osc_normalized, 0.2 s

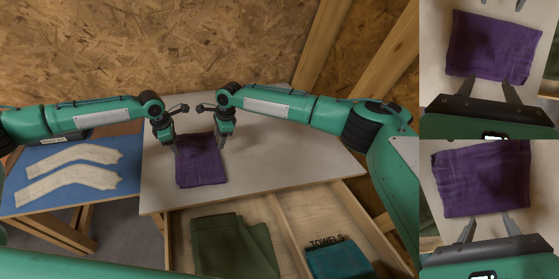R 648 36 223, -4 12 -99, 95 31 0, 62. L 593 196 227, 7 -24 -97, -95 -31 1, 62. Base. Head 7 47. Camera 136 11 779, 67 8 -74, 12 -99 0

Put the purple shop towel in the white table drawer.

[-0.005, 0.003, -0.025, 0.000, 0.000, 0.000, -0.12, 0.003, -0.004, -0.025, 0.000, 0.000, 0.000, -0.13, 0.000, 0.000, 0.000, 0.000, 0.000]
